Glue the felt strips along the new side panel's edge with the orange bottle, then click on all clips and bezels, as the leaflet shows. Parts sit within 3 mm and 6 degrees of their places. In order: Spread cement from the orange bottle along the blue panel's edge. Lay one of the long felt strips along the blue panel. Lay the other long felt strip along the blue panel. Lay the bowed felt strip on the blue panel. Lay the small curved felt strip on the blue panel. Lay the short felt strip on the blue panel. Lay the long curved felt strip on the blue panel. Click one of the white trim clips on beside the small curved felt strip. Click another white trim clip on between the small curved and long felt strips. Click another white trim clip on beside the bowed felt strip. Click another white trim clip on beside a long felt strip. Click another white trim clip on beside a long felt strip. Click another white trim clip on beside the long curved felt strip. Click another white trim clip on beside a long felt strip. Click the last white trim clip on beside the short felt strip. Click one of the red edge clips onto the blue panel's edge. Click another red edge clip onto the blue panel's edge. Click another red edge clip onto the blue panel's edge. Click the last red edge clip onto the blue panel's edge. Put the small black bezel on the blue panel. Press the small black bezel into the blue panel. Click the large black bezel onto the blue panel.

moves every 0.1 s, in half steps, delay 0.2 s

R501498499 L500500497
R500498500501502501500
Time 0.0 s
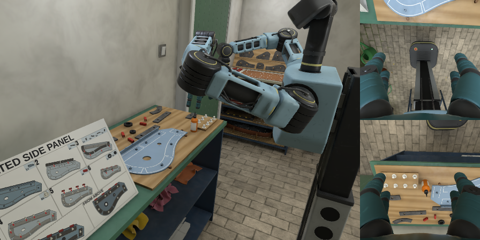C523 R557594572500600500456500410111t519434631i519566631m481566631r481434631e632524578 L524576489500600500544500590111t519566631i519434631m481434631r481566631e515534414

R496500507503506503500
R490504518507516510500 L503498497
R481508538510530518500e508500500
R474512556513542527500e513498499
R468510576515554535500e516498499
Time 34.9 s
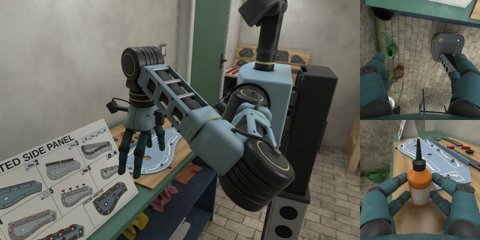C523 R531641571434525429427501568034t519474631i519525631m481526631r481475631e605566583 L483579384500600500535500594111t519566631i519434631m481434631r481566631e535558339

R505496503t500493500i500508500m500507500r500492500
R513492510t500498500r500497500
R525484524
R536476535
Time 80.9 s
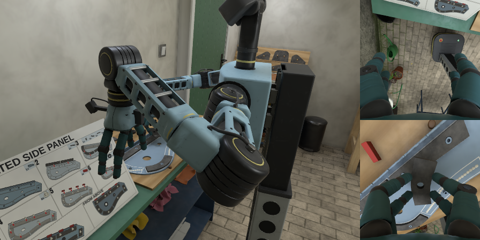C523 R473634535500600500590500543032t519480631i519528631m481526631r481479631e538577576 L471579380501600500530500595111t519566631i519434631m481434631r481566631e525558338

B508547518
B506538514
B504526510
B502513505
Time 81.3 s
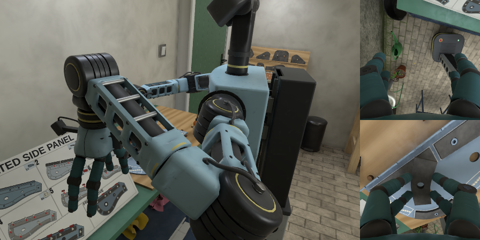C523 R458635509500600500588500548032t519480631i519528631m481526631r481479631e521577554 L466579353500600500525500597111t519566631i519434631m481434631r481566631e522558315

hold
hold
hold
hold
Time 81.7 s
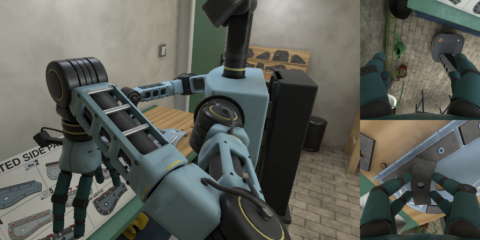C523 R454635500500600500587500550032t519480631i519528631m481526631r481479631e516577547 L465579345500600500523500597111t519566631i519434631m481434631r481566631e522558308

hold
hold
hold
hold
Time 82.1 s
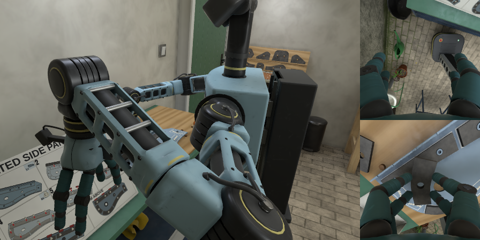C523 R454635501500600500587500550032t519480631i519528631m481526631r481479631e516577547 L465579346500600500523500597111t519566631i519434631m481434631r481566631e522558308

R504498491500490500500
R505498474500474500500
R509502445500446500500
R513508422500424500500
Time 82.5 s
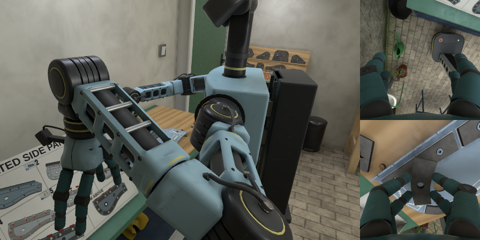C523 R455635501500600500586500551032t519480631i519528631m481526631r481479631e515577547 L465579346500600500523500597111t519566631i519434631m481434631r481566631e522558308

R516516408498410501500
R516522408498410501500
R513522429498430501500
R508518453498452501500
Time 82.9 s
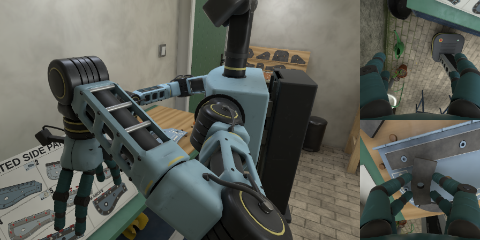C523 R456636489500600500560499580032t519480631i519528631m481526631r481479631e510579542 L465579346500600500523500597111t519566631i519434631m481434631r481566631e522558308

R505510478498476501500
R505506492
hold
Rt500507498m501488498r501513496
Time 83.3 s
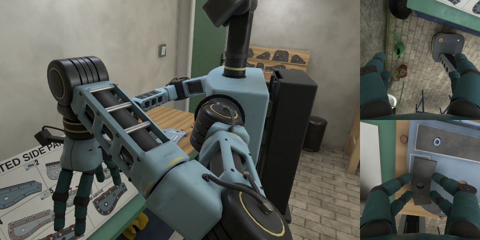C523 R457639478500600500529500596032t519480631i519528631m481526631r481479631e506580538 L465579346500600500523500597111t519566631i519434631m481434631r481566631e522558308

hold
R500500500500500500500
R501506497500496500500
R501514497500494500500
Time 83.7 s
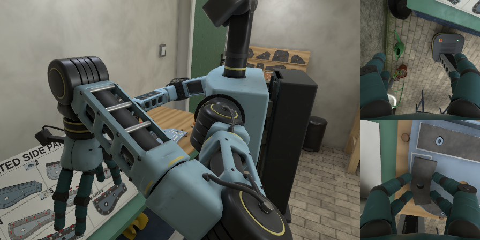C523 R458640478500600500528500596032t519480631i519528631m481526631r481479631e506581538 L465579346500600500523500597111t519566631i519434631m481434631r481566631e522558308

R501522497500494500500
R501528497
R502524499500498500500
R503516501
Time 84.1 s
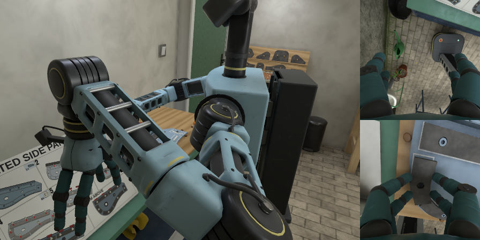C523 R457642477500600500525500597032t519480631i519528631m481526632r481479631e506581537 L465579346500600500523500597111t519566631i519434631m481434631r481566631e522558308

hold
hold
R501500502
hold
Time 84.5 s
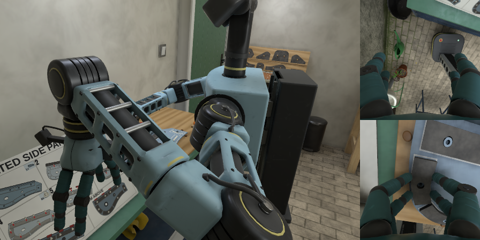C523 R457645477500600500524500597032t519480631i519528631m481526632r481479631e506583536 L465579346500600500523500597111t519566631i519434631m481434631r481566631e522558308

hold
R503504501
R503506501t500505499i501491498m501490498r501510497
R503508501t500502499i500497499m500497499r500503499
Rt500499500i500501500m500501500r500499500
Rt500497500i500503500m500503500r500497500
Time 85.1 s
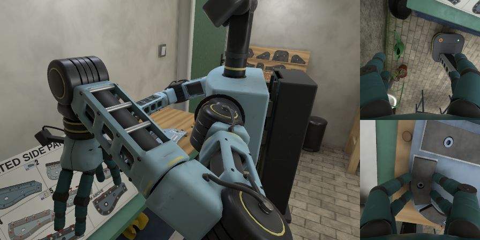C523 R457646477500600500524500597032t519480631i519528631m481526632r481479631e506583536 L465579346500600500523500597111t519566631i519434631m481434631r481566631e522558308

R504494502t500495500i500505500m500505500r500495500
R502476503t500491500i500506500m500505500r500492500
R498458504500504500500t500495500i500503500m500502499r500495500
R482450513500520500500i500497500m500498499
